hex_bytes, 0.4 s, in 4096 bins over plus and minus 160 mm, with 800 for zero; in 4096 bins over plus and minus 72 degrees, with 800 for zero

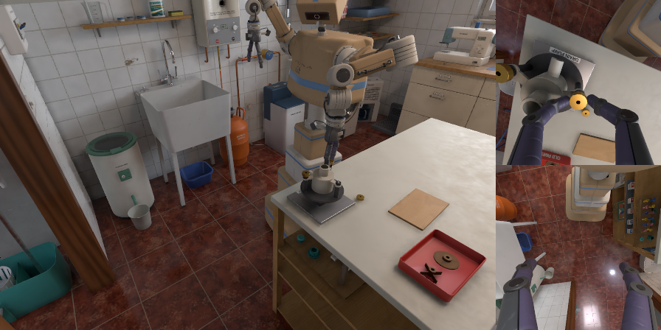R 20 315 1407, 0 100 0, 39 0 -92, 126, tips 0 -74 146, 0 74 147. L 278 552 853, 0 100 0, 54 0 84, 24, tips 0 20 146, 0 -20 147. Base. Camera 702, -3 55 84, 100 5 0

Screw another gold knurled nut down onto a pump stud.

7FD8048008008008000008008008008008008007FA8007FD800809B37F378007847CA8008CD7A7800800800
